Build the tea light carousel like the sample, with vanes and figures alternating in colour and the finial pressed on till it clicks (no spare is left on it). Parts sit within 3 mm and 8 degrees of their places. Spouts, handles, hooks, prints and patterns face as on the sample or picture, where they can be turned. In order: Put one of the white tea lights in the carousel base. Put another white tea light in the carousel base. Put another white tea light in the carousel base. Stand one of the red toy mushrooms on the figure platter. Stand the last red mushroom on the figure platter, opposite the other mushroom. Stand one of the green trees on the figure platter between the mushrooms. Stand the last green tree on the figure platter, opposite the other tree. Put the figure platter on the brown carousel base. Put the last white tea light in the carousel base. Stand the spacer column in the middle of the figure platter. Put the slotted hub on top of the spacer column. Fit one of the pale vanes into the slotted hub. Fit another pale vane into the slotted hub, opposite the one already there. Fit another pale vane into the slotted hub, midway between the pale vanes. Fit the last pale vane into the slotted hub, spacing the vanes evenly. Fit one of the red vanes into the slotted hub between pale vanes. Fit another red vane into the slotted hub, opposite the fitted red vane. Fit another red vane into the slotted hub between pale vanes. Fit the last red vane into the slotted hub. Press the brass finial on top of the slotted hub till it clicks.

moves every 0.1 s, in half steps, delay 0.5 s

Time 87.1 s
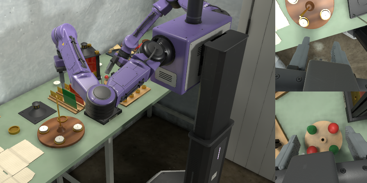C533 R466735645452583471448500585094e550630676 L434680537500600500592500538046e473650468

hold
R500506500500500500486
hold
hold
hold
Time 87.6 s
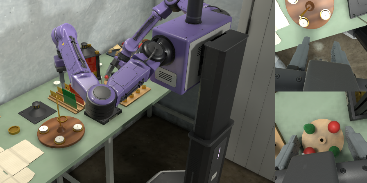C533 R466740645452582470447500585094e550636677 L434680537500600500592500538046e473650468

hold
hold
R500498500
R500486500
R500468500500500500490
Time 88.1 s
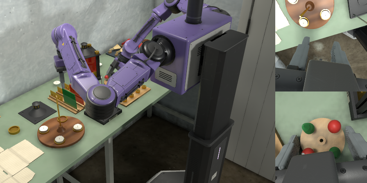C533 R466742645452582470447500585089e549637677 L434680537500600500592500538046e473650468

R502432500
R502396500
R500362500
R500340498
R500328498
R500324498e558402492
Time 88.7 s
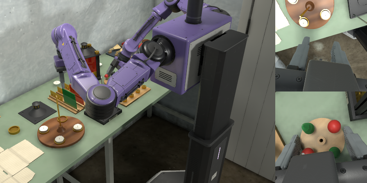C533 R466740645452582470447500585088e550636677 L434680537500600500592500538046e473650468

R500334498e558416490
R500352498e552434491
R500386498e539452492
R500420498500500500500e527470492
R500456500e516484496
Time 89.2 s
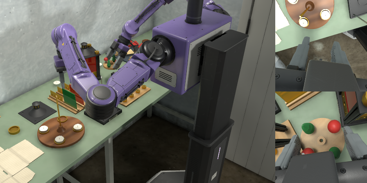C533 R466711645452582470447500585088e556616677 L434680537500600500592500538046e473650468

Re507494498
hold
hold
hold
B500500502
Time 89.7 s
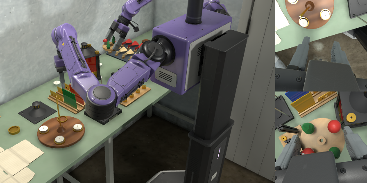C533 R466686645452582470447500585088e566603675 L434680537500600500592500538046e473650468

B501500509
B503500521
B504500533
R499500498 L499502498 B505500543
B507500552
R499498496 L501500496 B508500560
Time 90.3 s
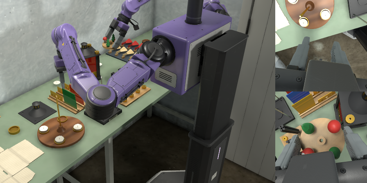C533 R465684645452582470447500585088e567602675 L434680537500600500592500538046e473650468

B509501568
B509501574
B510501578
L501500496 B510501581
B511501583
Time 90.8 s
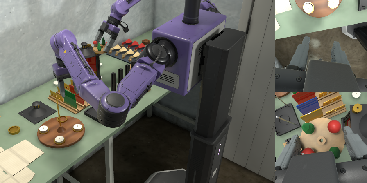C533 R451684629457582463434500575088e545602675 L437680517500600500585500553046e488650455

B511501584
B511501582
R500500500 B510501580
B509501575
B508501569
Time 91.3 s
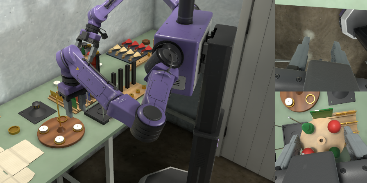C533 R434684600468582453417500556088e518602669 L449680489500600500569500573046e510650443

B508501562
L500498502 B507501554
B506500545
B504500534
R501498504 L499500504 B503500524
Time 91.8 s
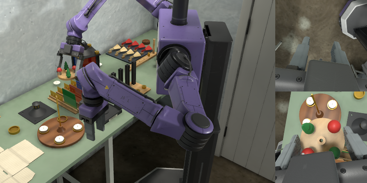C533 R424684560484582446404500528088e479602650 L473680459500600500543500590046e549650434

B502500513
R500498506 L499500504
hold
hold
hold
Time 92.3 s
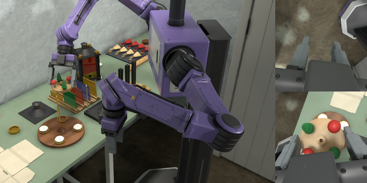C533 R424684541492583444401500513088e465602637 L487680448500600500529500596046e566650435

hold
R499502498500496500500
R495506497500488500500
R488514491500476500500
R481522487500466500500
